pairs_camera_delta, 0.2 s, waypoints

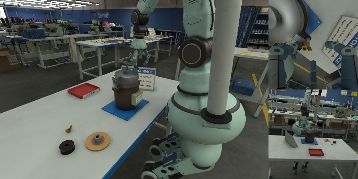R 21 -158 858, -4 89 45, 32 -41 85, 70, tips 0 -43 147, 37 22 147, -37 22 147. Base. Camera 467, 3 -90 -44

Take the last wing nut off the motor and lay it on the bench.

position x=-4 y=+4 z=-8 rotation rx=-0.1 ry=+0.0 rz=+0.0 grip=-6 thumb thumb_x=+0 thumb_y=+5 thumb_z=+0 index index_x=-4 index_y=-3 index_z=+0 middle middle_x=+4 middle_y=-3 middle_z=+0 | base forward=+0 left=+0 turn_left=+0.0
